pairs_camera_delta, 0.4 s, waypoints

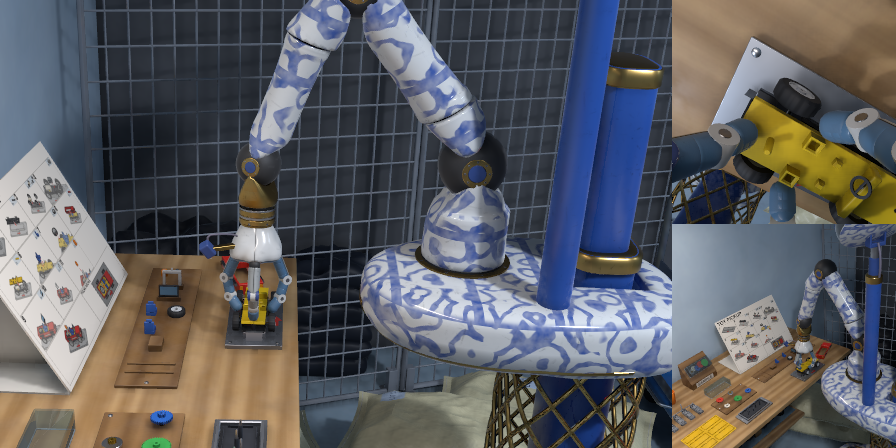R -139 142 1551, -5 96 28, -3 -28 96, 47, tips 0 -27 145, 30 16 146, -29 16 147. Base. Camera 765, 5 -93 -37

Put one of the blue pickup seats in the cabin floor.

position x=+1 y=-9 z=-3 grip=+7 thumb thumb_x=+0 thumb_y=-8 thumb_z=+1 index index_x=+0 index_y=+1 index_z=+0 middle middle_x=+0 middle_y=+1 middle_z=+0
